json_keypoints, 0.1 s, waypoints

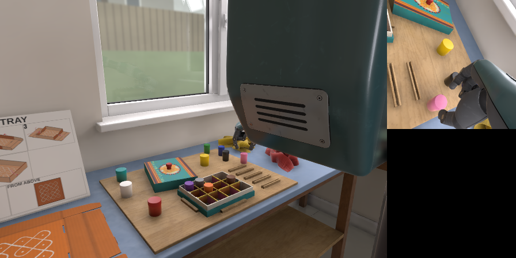R 544 -402 82, 1 1 -100, 71 70 1, 25, tips 15 19 125, 15 75 125, 6 43 74, -10 40 66, -22 39 59. Base. Camera -124 330 422, 78 -56 -26, -58 -81 -1
{"arm": {"points": [542.6, -402.9, 202.4, 527.8, -418.0, 82.1, 560.1, -386.1, 82.7], "thumb": [14.9, 18.8, 124.6], "index": [15.2, 75.0, 125.1], "middle": [6.5, 43.2, 74.3], "ring": [-10.3, 40.4, 66.3], "little": [-21.7, 38.7, 59.4]}, "base": [0.0, 0.0, 0.000]}

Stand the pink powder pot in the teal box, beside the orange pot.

{"arm": {"points": [543.7, -404.4, 187.8, 528.4, -419.4, 67.6, 560.6, -387.6, 68.1], "thumb": [15.0, 18.3, 124.6], "index": [15.1, 75.5, 126.0], "middle": [6.5, 43.3, 74.4], "ring": [-10.4, 40.5, 66.0], "little": [-21.4, 38.6, 59.4]}, "base": [0.3, -0.1, 0.000]}
